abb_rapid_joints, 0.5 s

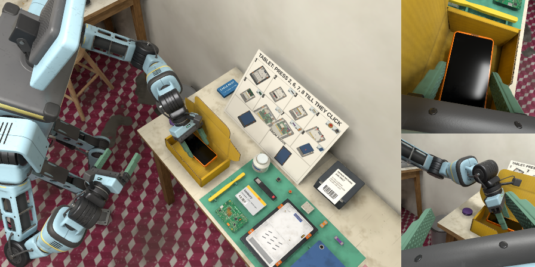R joints 26 40 20 136 -66 64 -62, 382 -211 234, 32 95 -7, 88 -27 39, 110. L joints 92 7 -64 84 -136 72 24, 611 -83 73, 46 -41 -79, -68 -73 -1, 67. Torso joints 374. Base. Camera 669 -712 1261, -4 50 -86, 100 7 0
T_ROB_R: MoveAbsJ [26.1,40.4,20.3,136.0,-65.7,63.7,-61.7], vmax, fine, tool0;
T_ROB_R: g_MoveTo 110.0;
T_ROB_L: MoveAbsJ [92.4,7.2,-64.5,84.3,-135.8,71.7,23.5], vmax, fine, tool0;
T_ROB_L: g_MoveTo 67.4;
Set_torso [373.7];
Set_base [0.0,0.0,0.0];

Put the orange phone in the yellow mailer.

T_ROB_L: MoveAbsJ [88.6,7.3,-66.5,81.7,-138.7,66.6,22.7], vmax, fine, tool0;
T_ROB_L: g_MoveTo 57.6;
Set_base [-0.1,-0.1,0.0];
